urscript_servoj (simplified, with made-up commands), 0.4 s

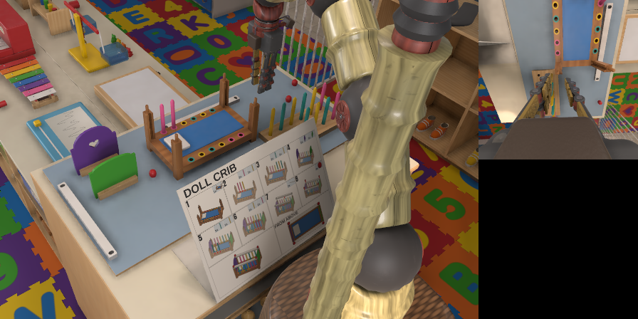R joints 20 35 18 67 0 59 -116, 705 -246 232, 1 0 -100, 100 10 1, 30. Torso joints 231. Base. Camera -199 460 1037, 58 -42 -70, -54 -84 5
servoj([0.3537, 0.6063, 0.3190, 1.1761, 0.0084, 1.0220, -2.0250])
rq_move(197)
set_torso([0.231])
set_base([0.000, 0.000, 0.0000])

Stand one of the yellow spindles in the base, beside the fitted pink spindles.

servoj([0.4177, 0.6488, 0.3704, 1.1942, 0.0014, 0.9131, -2.0852])
set_base([0.000, 0.000, -0.0001])
